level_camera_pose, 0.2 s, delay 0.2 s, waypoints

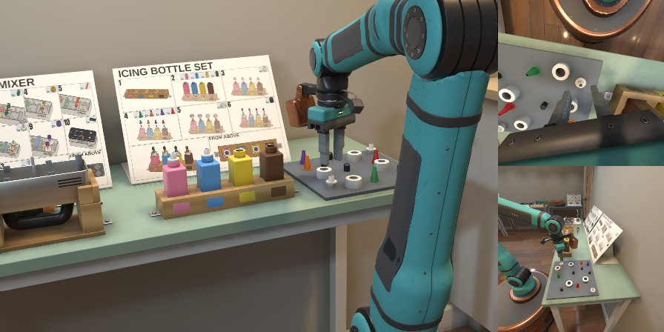R 170 425 1357, -1 100 0, -73 -1 -68, 36. Camera 506, -1 31 95, 100 4 0
R542606589499600500427499432036

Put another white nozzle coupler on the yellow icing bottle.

R543610589500600500427500432036
